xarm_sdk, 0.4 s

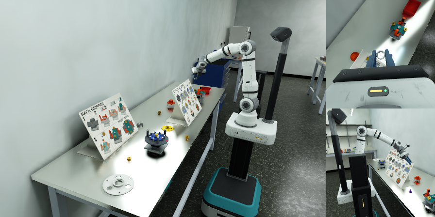R -160 -500 285, -53 -40 -75, -62 78 2, 24. Base. Camera 1783 133 763, -84 -41 -36, -45 89 4
arm.set_servo_cartesian([-160.1, -500.5, 285.1, 178.1, -41.2, -140.2])
arm.set_gripper_position(188)
base.move(0.0, 0.0, 0.0)

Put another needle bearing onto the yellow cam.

arm.set_servo_cartesian([-41.7, -469.3, 271.1, 177.3, -41.3, -128.2])
arm.set_gripper_position(2)
base.move(-0.2, 0.0, 0.0)
